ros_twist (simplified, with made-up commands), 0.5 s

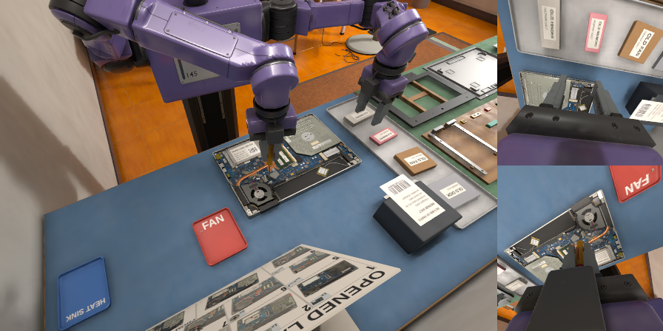R 481 55 938, 0 0 -100, -16 -99 0, 16. L 428 360 921, 0 0 -100, 99 16 0, 50. Base. Camera 846 -97 1390, -60 16 -78, 31 95 -4

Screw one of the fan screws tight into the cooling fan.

right_twist: {linear: {x: 0.003, y: -0.002, z: 0.000}, angular: {x: 0.00, y: 0.00, z: 2.25}}
right_gripper: {position: 0.000}
left_twist: {linear: {x: 0.000, y: 0.000, z: 0.000}, angular: {x: 0.00, y: 0.00, z: 0.00}}
left_gripper: {position: 0.050}
cmd_vel: {linear: {x: 0.000, y: 0.000}, angular: {z: 0.000}}
